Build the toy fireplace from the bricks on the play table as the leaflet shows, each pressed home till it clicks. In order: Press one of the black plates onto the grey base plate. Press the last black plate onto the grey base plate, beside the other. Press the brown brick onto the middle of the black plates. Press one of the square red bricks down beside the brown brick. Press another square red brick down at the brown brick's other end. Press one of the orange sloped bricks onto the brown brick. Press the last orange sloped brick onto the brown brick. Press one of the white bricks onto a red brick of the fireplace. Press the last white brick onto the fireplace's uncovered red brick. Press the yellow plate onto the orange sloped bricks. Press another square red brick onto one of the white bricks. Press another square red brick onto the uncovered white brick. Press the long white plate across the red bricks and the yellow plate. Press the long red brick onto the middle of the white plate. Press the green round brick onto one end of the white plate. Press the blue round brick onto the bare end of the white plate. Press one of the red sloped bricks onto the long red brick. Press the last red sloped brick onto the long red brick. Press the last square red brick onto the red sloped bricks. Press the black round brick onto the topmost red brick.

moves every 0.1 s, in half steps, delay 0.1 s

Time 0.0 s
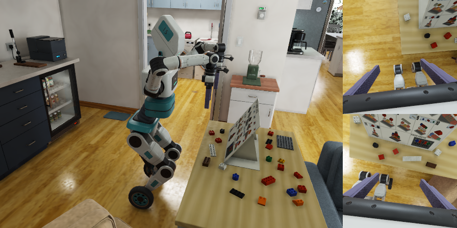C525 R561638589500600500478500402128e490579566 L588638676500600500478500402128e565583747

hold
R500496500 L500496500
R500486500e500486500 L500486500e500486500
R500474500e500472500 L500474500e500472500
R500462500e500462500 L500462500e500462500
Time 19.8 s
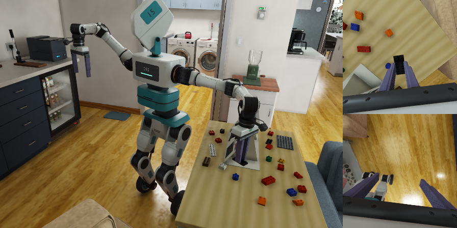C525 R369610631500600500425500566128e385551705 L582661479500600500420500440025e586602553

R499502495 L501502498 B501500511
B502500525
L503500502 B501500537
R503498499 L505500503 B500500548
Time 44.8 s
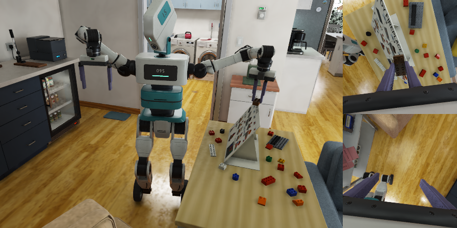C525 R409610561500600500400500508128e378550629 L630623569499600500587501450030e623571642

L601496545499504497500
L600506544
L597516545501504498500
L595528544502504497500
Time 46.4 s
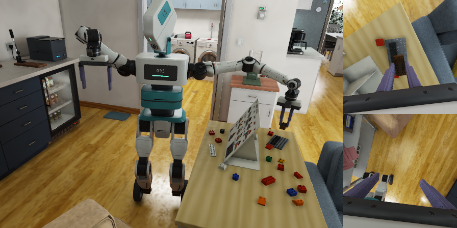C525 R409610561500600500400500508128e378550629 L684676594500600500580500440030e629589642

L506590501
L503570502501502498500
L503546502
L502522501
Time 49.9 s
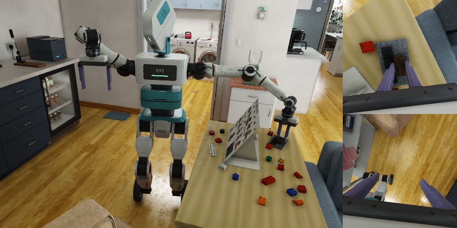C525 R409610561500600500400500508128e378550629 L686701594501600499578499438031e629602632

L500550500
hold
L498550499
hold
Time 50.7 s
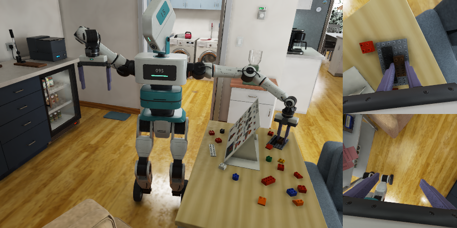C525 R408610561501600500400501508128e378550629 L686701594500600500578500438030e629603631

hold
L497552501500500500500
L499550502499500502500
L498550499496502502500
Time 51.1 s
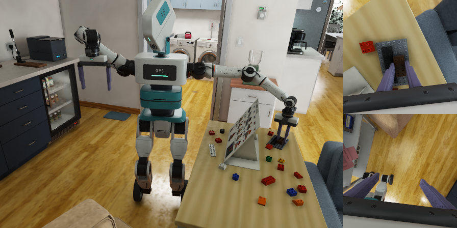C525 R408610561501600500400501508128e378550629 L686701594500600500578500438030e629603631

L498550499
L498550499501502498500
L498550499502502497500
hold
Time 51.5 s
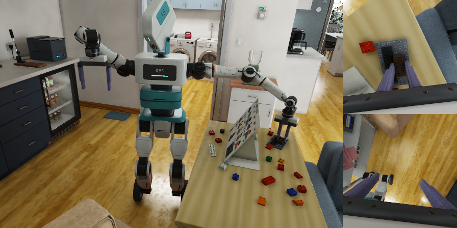C525 R408610561501600500400501508128e378550629 L686701594499600499578500438031e629604631

hold
L498550499505502496500
L498550499506502494500
hold
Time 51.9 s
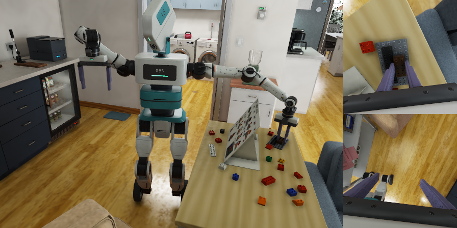C525 R408610561500600500400500508128e378550629 L686701594499600500578500438031e629604631

hold
L497550501501502498500
L499550502497502501500
hold
L498550499
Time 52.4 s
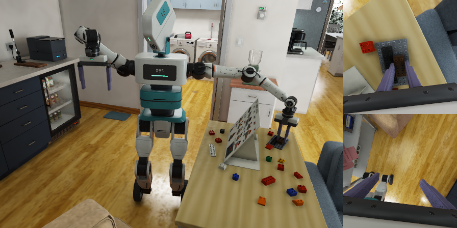C525 R408610561501600500400501508128e378550629 L686701594499600499578500438031e629604631

L498550499499502497500
L498550499499502495500
hold
hold
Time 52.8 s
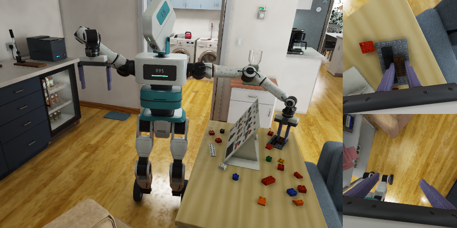C525 R408610561500600500400500508128e378550629 L686701594499600499578500438030e629603631

L500550500504502498500
L500550500506502501500
hold
hold
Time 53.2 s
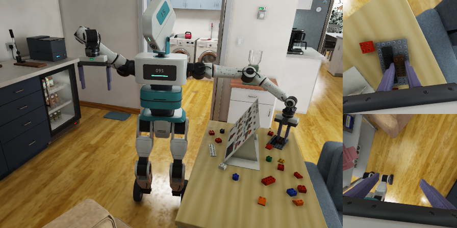C525 R408610561501600500400501508128e378550629 L686701594498600500578501438031e629605630

L498550499501502498500
L497550501500502496500
hold
hold
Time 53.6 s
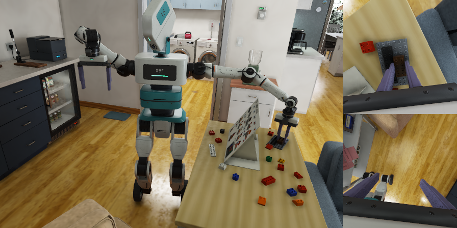C525 R408610561500600500400500508128e378550629 L686701594499600500578501438030e629604630

hold
hold
L498550499503502495500
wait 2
L497550501499502497500
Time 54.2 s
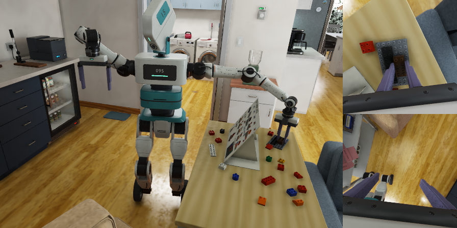C525 R408610561500600500400500508128e378550629 L686701594499600500578501438030e629604630

L499550502497502501500
hold
L498550499498502499500
L498550499499502497500
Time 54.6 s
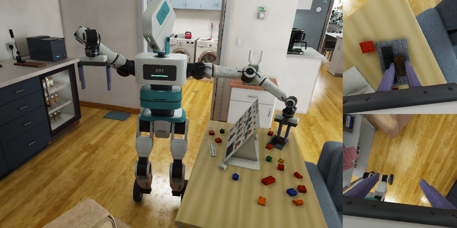C525 R408610561501600500400501508128e378550629 L686701594499600499578501438030e629604630

L498550499500502493500
hold
hold
L500550500503502499500
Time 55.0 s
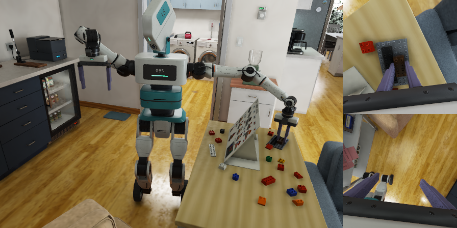C525 R408610561500600500400500508128e378550629 L686701594500600499578499438030e629603631

L500550500505502503500
hold
hold
L497550501501502498500
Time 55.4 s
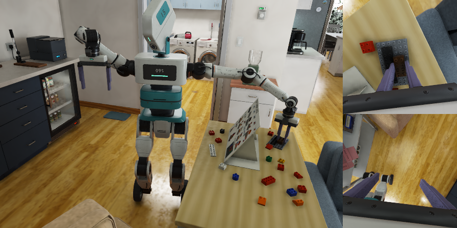C525 R408610561501600500400501508128e378550629 L686701594498600500578502438031e629605630

L497550501500502496500
hold
hold
hold
L498526499
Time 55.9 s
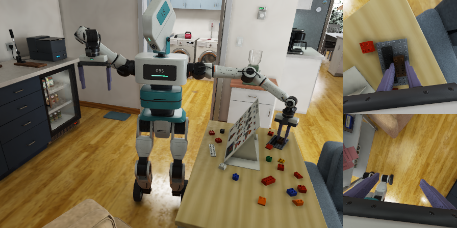C525 R408610561500600500400500508128e378550629 L686701594499600500578501438030e629604630

L500506500
L499500502
L499500502
hold
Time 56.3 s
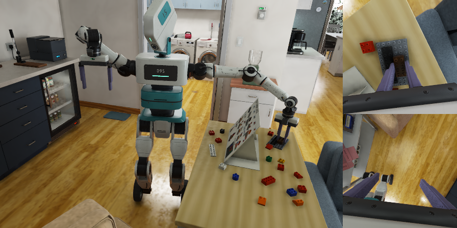C525 R410610561500600500400500508128e378550629 L686701594500600500578500437031e630601633

hold
hold
hold
L501502498
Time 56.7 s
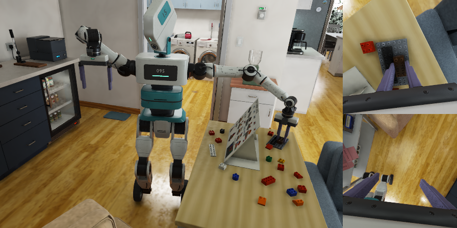C525 R409610561500600500400500508128e378550629 L685701594500600500578500437031e630601632

L501504498
hold
hold
L501504498498498499510
L501504498498498499507
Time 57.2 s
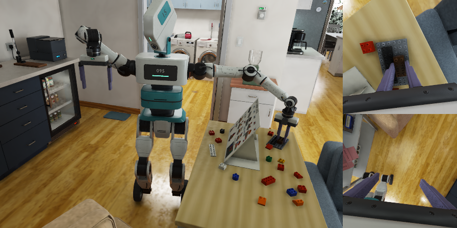C525 R409610561500600500400500508128e378550629 L685701594499600500578501437031e629602632

hold
hold
hold
hold
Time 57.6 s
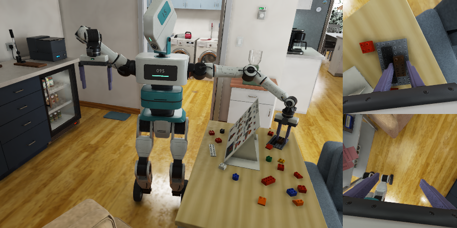C525 R409610561500600500400500508128e378550629 L685701594500600500578500437038e629601632

L501496498
L501484498
L500480500500500500462
L500488500
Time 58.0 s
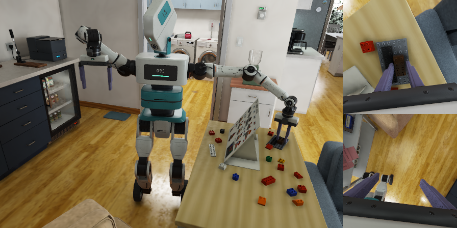C525 R410610561500600500400500508128e378550629 L685699594500600500578500437038e630601633

hold
hold
hold
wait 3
L499498502
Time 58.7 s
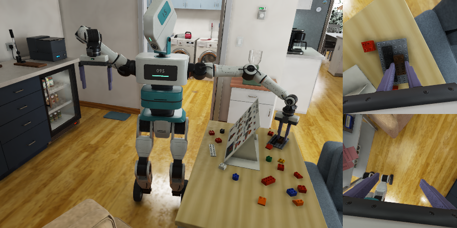C525 R409610561500600500400500508128e378550629 L686698594500600500578500437030e630600633

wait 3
L500500500500500500510
L500500500500500500505
hold
L500498500500500500490
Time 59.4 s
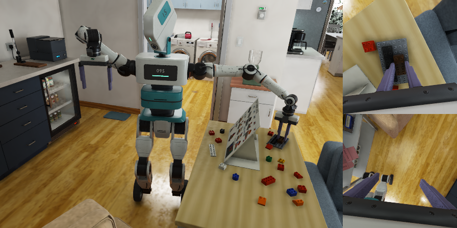C525 R409610561500600500400500508128e378550629 L685698594500600500578500437030e630599634

L500498500500500500490
L500498500500500500490
L500500500500500500490
L498500499500500500490
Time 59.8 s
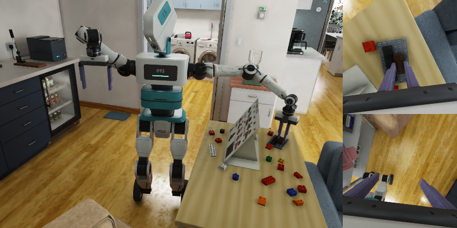C525 R409610561500600500400500508128e378550629 L685697594500600500578500437025e630599634

hold
hold
hold
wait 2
L502514501
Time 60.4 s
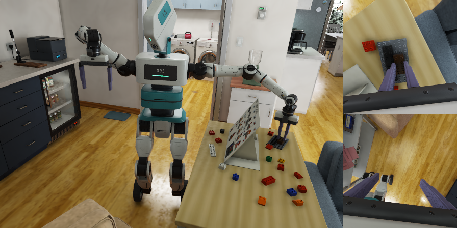C525 R409610561500600500400500508128e378550629 L685698594500600500578500437025e630599634

L500526500
L500532500
L500536500
hold
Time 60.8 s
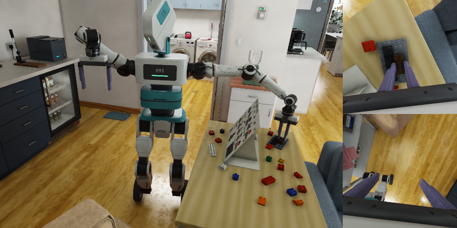C525 R409610561500600500400500508128e378550629 L685698594500600499578499438025e629600633

L500532500
L500520500
L500506500
L500502500
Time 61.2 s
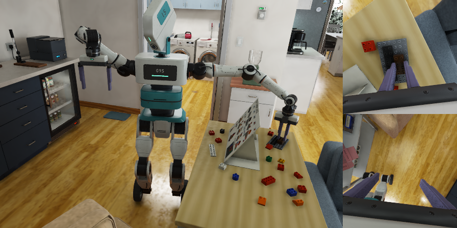C525 R409610561500600500400500508128e378550629 L685698594500600499578500438025e630600633

hold
hold
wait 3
L497504501
hold
